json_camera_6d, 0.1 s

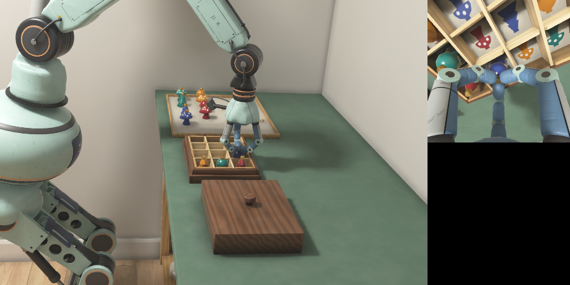R 68 23 1558, -7 92 38, 79 -19 58, 6, tips 0 -12 131, 10 5 132, -10 5 132. Base. Camera 660, 7 -92 -38
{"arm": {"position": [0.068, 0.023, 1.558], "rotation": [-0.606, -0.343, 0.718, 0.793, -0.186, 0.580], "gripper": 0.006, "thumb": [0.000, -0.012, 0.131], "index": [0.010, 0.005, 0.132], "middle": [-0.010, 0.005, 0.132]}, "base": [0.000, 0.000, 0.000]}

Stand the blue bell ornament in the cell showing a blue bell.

{"arm": {"position": [0.068, 0.024, 1.559], "rotation": [-0.606, -0.342, 0.718, 0.793, -0.186, 0.580], "gripper": 0.009, "thumb": [0.000, -0.014, 0.131], "index": [0.012, 0.006, 0.132], "middle": [-0.012, 0.006, 0.132]}, "base": [0.000, 0.000, 0.000]}
